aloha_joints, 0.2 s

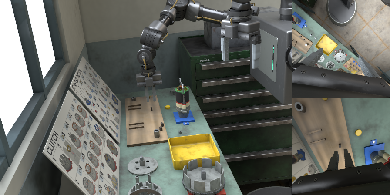R joints 113 16 -127 87 -61 23 72, 585 -182 875, 0 0 -100, -100 3 0, 18. L joints 162 41 -113 130 -77 58 -157, 320 270 1160, 0 0 -100, -47 88 0, 110. Torso joints 637. Base. Camera 638 1266 1490, -2 -92 -39, -99 6 -10
[2.833, 0.710, -1.966, 2.267, -1.352, 1.011, -2.744, 1.00, 1.964, 0.275, -2.209, 1.523, -1.058, 0.403, 1.263, 0.16, 0.637, 0.000, 0.000, 0.000]

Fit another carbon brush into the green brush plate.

[2.835, 0.710, -1.966, 2.266, -1.353, 1.013, -2.746, 1.00, 1.951, 0.273, -2.218, 1.507, -1.049, 0.401, 1.216, 0.16, 0.636, 0.000, 0.000, 0.000]
